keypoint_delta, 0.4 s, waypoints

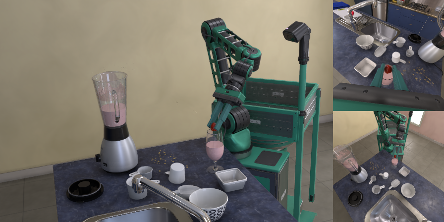R 149 727 1692, -51 71 -48, -68 0 73, 28. Camera 932, -2 36 93, 100 6 0

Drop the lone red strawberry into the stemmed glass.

R500500499517500480480500523
